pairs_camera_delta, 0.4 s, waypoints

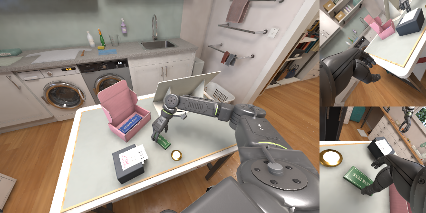R 6 155 622, 0 74 67, -72 47 -52, 68, tips 12 -1 105, 20 80 105, 6 80 105, -8 34 56, -18 33 50. L -449 327 312, 3 54 84, -11 84 -54, 28, tips 12 -19 105, 18 -60 105, 3 -60 105, -10 -60 103, -23 -62 91. Base. Head -28 42. Camera 1403, 0 -74 -67

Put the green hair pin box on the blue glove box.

R: position x=+3 y=+35 z=+35 grip=-1 thumb thumb_x=+0 thumb_y=+0 thumb_z=+0 index index_x=+0 index_y=+0 index_z=+0 ring ring_x=+0 ring_y=+0 ring_z=+0 little little_x=+0 little_y=+0 little_z=+0 | L: position x=+0 y=+0 z=+0 grip=-1 thumb thumb_x=+0 thumb_y=+0 thumb_z=+0 index index_x=+0 index_y=+0 index_z=+0 middle middle_x=+0 middle_y=+0 middle_z=+0 | base forward=+0 left=+0 turn_left=+0.0 | head pan=+0.1 tilt=+0.0
